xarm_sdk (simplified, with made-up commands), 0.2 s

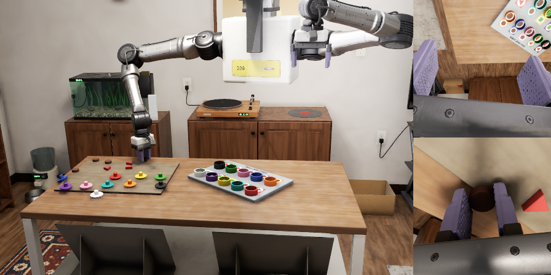R 245 -482 34, 0 0 -100, 91 -41 0, 28. L 448 281 502, 0 0 -100, 0 -100 0, 94. Base. Camera 1876 496 705, -88 -36 -30, -37 93 -3
right.set_servo_cartesian([245.0, -481.7, 33.6, -180.0, -0.1, 66.1])
right.set_gripper_position(257)
left.set_servo_cartesian([448.3, 280.6, 502.4, -180.0, 0.0, 0.1])
left.set_gripper_position(850)
base.move(0.0, 0.0, 0.0)

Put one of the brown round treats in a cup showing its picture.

right.set_servo_cartesian([245.9, -473.9, 66.6, -180.0, -0.1, 66.1])
right.set_gripper_position(224)
left.set_servo_cartesian([448.2, 280.3, 502.3, -180.0, 0.0, 0.1])
